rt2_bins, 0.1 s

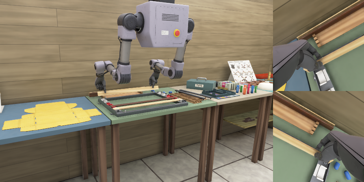R 443 -219 82, -34 18 -92, 94 -1 -35, 0, tips 15 39 124, 21 55 125, 5 45 63, -12 42 56, -28 39 51. L 442 242 84, -35 -17 -92, -94 0 35, 0, tips 15 -39 124, 21 -55 126, 5 -45 63, -12 -43 56, -28 -40 51. Base. Camera -1124 770 462, 86 -45 -22, -46 -89 0

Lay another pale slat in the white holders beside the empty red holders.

0 111 126 128 128 141 129 255 128 128 128 128 128 128 128 128 128 128 128 128 128 128 128 111 125 128 128 142 128 255 128 128 128 128 128 128 128 128 128 128 128 128 128 128 128 128 128 128
